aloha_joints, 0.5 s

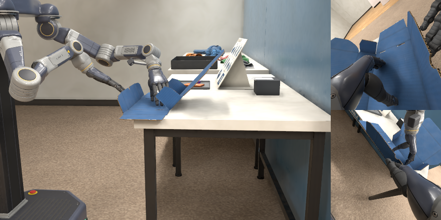R joints 42 52 -91 120 27 -82 48, 407 -49 816, 0 0 -100, 92 39 0, 27, tips 55 104 74, 26 141 100, 5 151 104, -17 141 103, -40 123 85. L joints 11 65 -61 47 79 -63 -46, 626 3 795, 2 -2 -100, -37 93 -3, 96, tips 15 10 123, 21 -106 124, 2 -108 125, -12 -107 122, -28 -103 103. Torso joints 490. Base. Camera 853 -1531 1090, -12 97 -21, 99 12 -1
[0.189, 1.140, -1.064, 0.819, 1.374, -1.097, -0.796, 1.00, 0.015, 0.010, 0.123, 0.021, -0.106, 0.124, 0.002, -0.108, 0.125, -0.012, -0.107, 0.122, -0.028, -0.103, 0.103, 0.736, 0.899, -1.595, 2.095, 0.477, -1.436, 0.831, 0.28, 0.055, 0.104, 0.074, 0.026, 0.141, 0.100, 0.005, 0.151, 0.104, -0.017, 0.141, 0.103, -0.040, 0.123, 0.085, 0.490, 0.000, 0.000, 0.000]

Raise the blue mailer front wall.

[0.175, 1.137, -1.073, 0.792, 1.369, -1.101, -0.798, 0.91, 0.016, 0.008, 0.123, 0.021, -0.106, 0.124, 0.004, -0.103, 0.126, -0.012, -0.107, 0.122, -0.028, -0.104, 0.103, 0.510, 1.057, -1.331, 1.748, 0.812, -1.531, 0.669, 0.31, 0.055, 0.104, 0.074, 0.027, 0.143, 0.097, 0.004, 0.156, 0.100, -0.018, 0.148, 0.092, -0.040, 0.123, 0.085, 0.489, 0.000, 0.000, 0.000]
